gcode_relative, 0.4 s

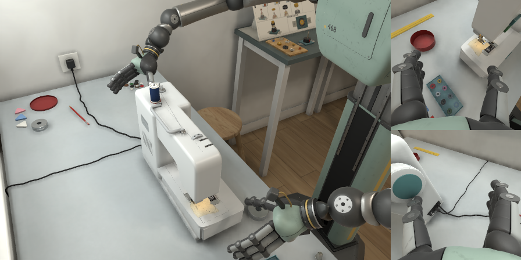R 675 -318 960, 60 62 -51, 72 -70 0, 126, tips 0 -79 143, 23 74 147, 0 74 147, -23 73 146. L 519 261 909, 65 -46 -61, -58 -82 0, 126, tips 0 75 145, 23 -74 147, 0 -74 147, -23 -74 147. Base. Camera 777 636 1553, -26 -73 -63, -95 32 1

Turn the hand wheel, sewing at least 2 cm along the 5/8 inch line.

T1 G91 G1 X1.8 Y0.4 Z48.4
T2 G91 G1 X0.2 Y0.6 Z-0.2
